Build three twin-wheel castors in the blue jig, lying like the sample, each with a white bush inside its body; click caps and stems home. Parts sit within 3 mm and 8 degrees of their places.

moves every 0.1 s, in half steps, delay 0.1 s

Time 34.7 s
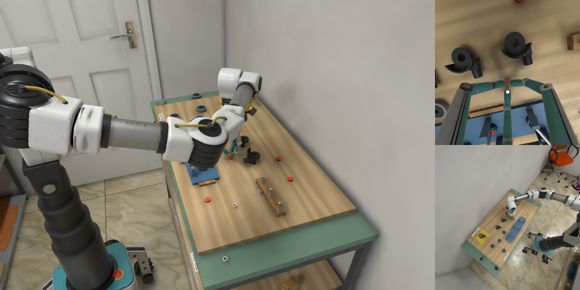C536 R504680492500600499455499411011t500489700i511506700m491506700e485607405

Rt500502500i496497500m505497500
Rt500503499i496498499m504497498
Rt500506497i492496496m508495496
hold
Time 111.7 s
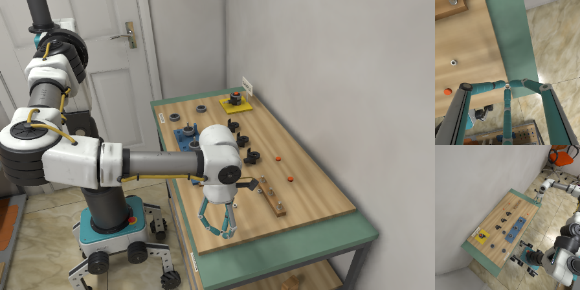C536 R495671393501600500454500411010t500488699i510505699m491505699e412580365

R472452621
R472458623500500502500
R470464623
R470470625
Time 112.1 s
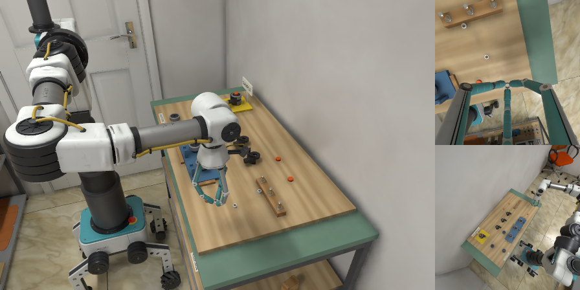C536 R491662414501600500454500411010t500488699i510505699m491505699e416579366

R471476627
R471482627t500506498i492497497
R471486627e576484536
R469490628e581480543
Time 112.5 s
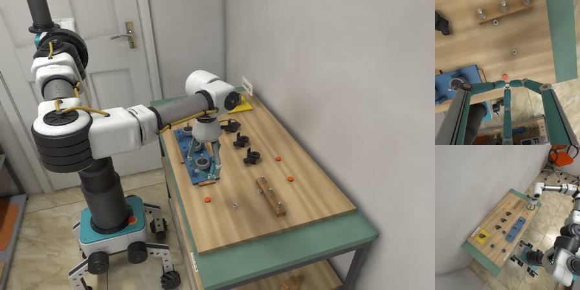C536 R486658436500600499454500411010t500488699i510506699m490505699e428577370

R469496628e585476553
R470504625e584482557
R473512617
R477520599
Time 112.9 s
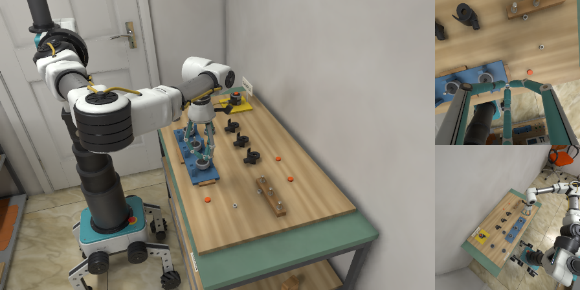C536 R481658459500600499454499411010t500489699i510506699m490505699e444573380

R483530569
R489532541
R492520518
R495508505
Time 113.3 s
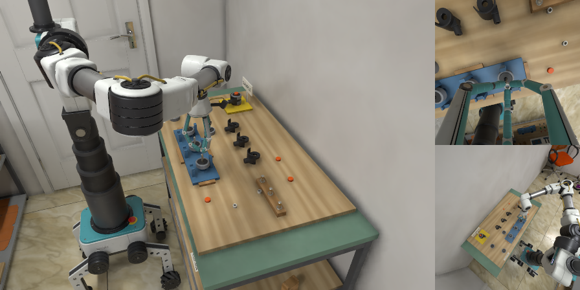C536 R478662473500600499454499411010t500489699i510506699m490505699e455573390

R497500503502498500500
R498498500
hold
hold
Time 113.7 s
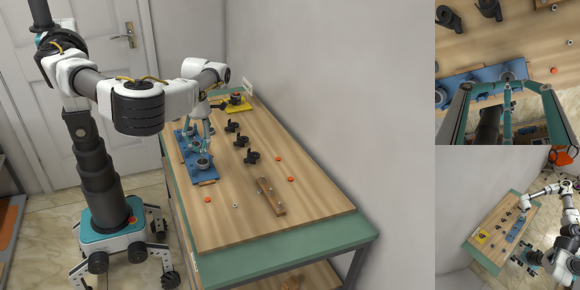C536 R478664474500600500455500411010t500489699i510506699m490505699e455574390

hold
R498498502
R500502500498502500500
R498506500
R498510500
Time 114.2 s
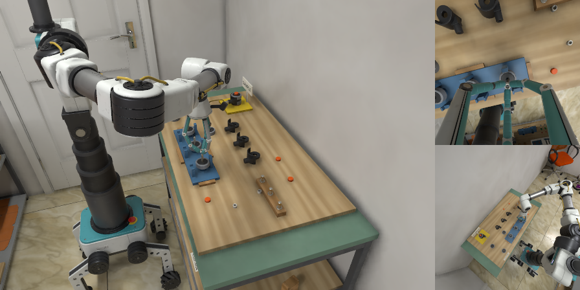C536 R478664474500600500454500411010t500489699i510506699m490505699e455574390

R498510502
R498512502
R497512503
R496512501
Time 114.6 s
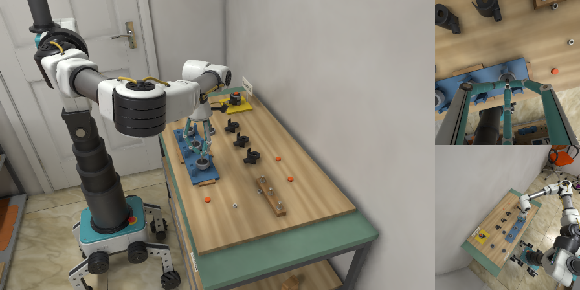C536 R478666474499600500454499411010t500489699i510506699m490505699e456575390

R496510501
R498510500
R498512502
R498512502
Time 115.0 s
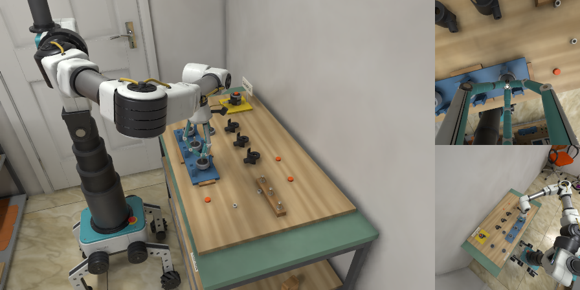C536 R478669473499600500454499411010t500489699i510506699m490505699e456575391

R498512500
R498512500
R496512501
R496510501
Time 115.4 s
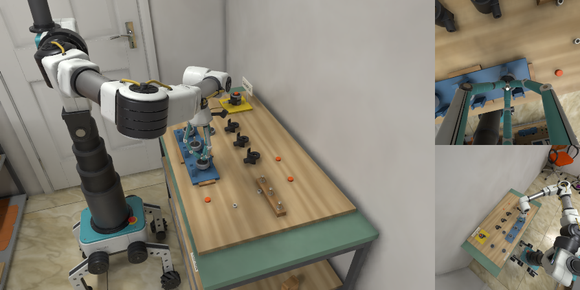C536 R478671473499600500454499411010t500489699i510506699m490505699e456576391

R498510500
R498510500
R498506502
hold
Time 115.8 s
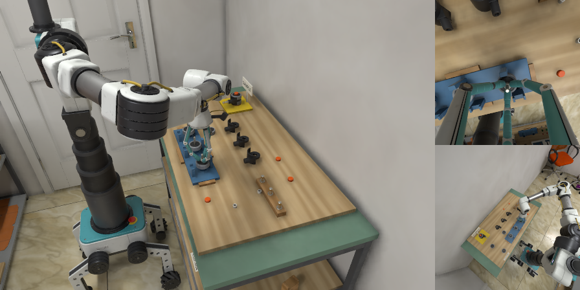C536 R478673473499600500454499411010t500489699i510506699m490505699e456577391

hold
hold
Rt500503499i495498499m504497499
Rt500501500i499500500m501499500
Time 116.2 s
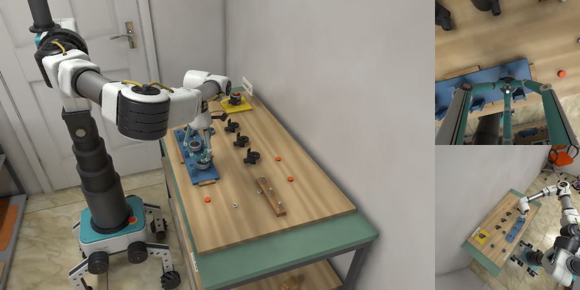C536 R478674474499600500454499411010t500489699i510506699m490505699e457577391

Rt500499500i501500500m499500500
Rt500498500i501500500m499501500
Rt500498500i502501500m498501500
Rt500497500
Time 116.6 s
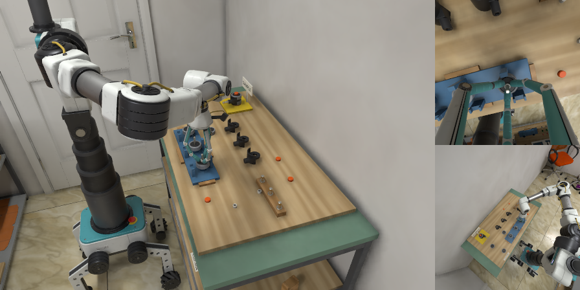C536 R478674474499600500454499411014t500487699i511507699m489506700e457577391

Rt500496500i504503500m496503500
Rt500496500i504502500m496503500
hold
hold
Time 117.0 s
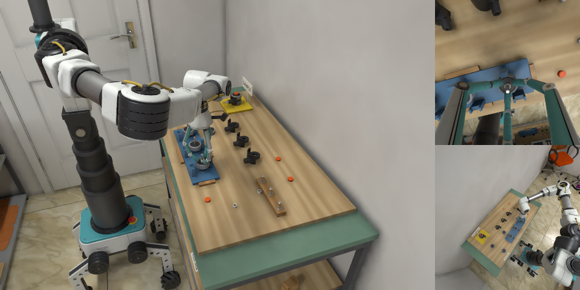C536 R478674474499600500454499411023t500482699i515509699m484509700e457577391

Rt500499500
Ri501500500
R498490500
R496472501
R500450498
R506430489
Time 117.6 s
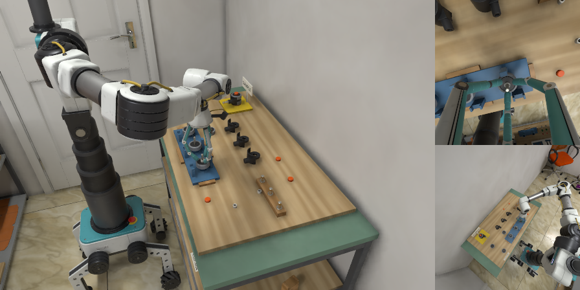C536 R478671473499600500454499411026t500481699i517509700m484510700e456577391

R520424469
R538440438e451486454
R552466413e442494449
R559488399e440502450
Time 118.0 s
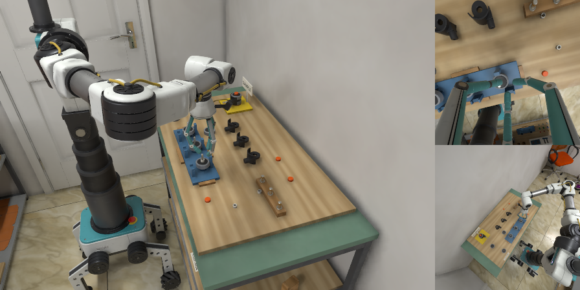C536 R483660466500600500454500411026t500481699i517509700m484510700e451574386

R562504394
R562516394
R563528396
R560540401
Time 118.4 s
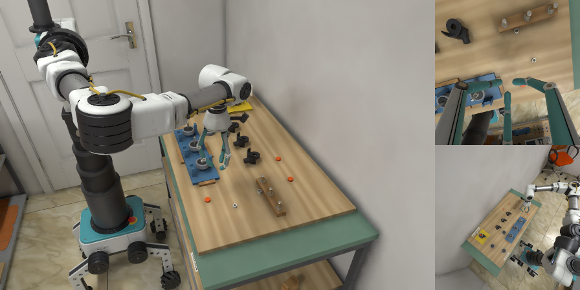C536 R494661447499600500454500411026t500481699i517509700m484510700e442575379

R554552410
R545566425
R533570444
R517564467
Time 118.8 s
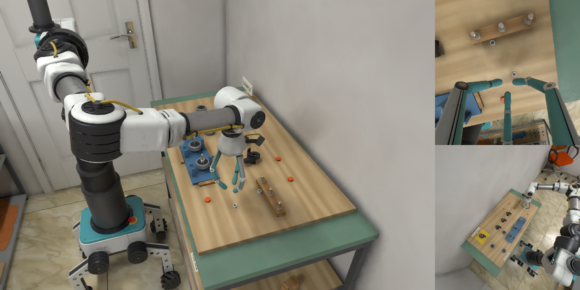C536 R504672432499600500454499411026t500481699i517509700m484510700e438577376

R507548486
R500526498
hold
hold
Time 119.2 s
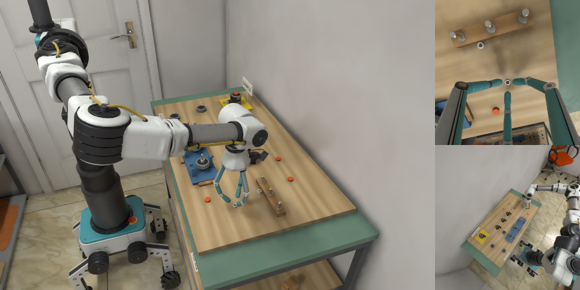C536 R506680428499600500454499411026t500481699i517509700m484510700e439579377

hold
R498498502
hold
R498502502
R498504500
R498508500
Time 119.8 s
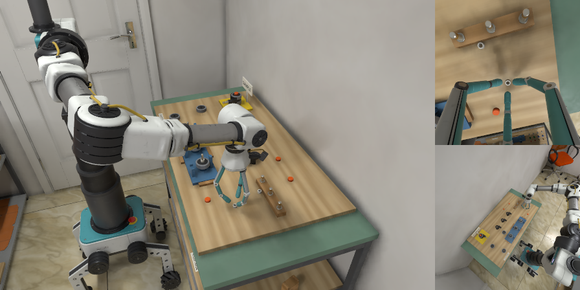C536 R506680429499600500454499411026t500481699i517509700m484510700e439579377

R498508500
R497508503
R496506501500500498500
R496508501
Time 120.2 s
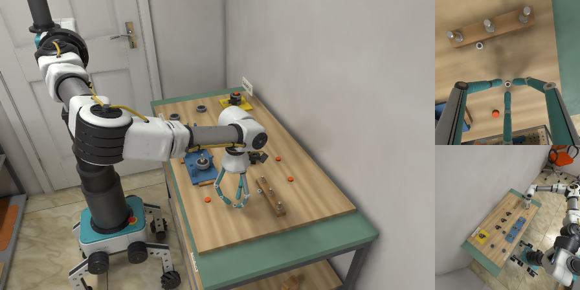C536 R506682429499600500454499411026t500481699i517509700m484510700e440580377

R496508501
R498508500
R498506500
R498506500
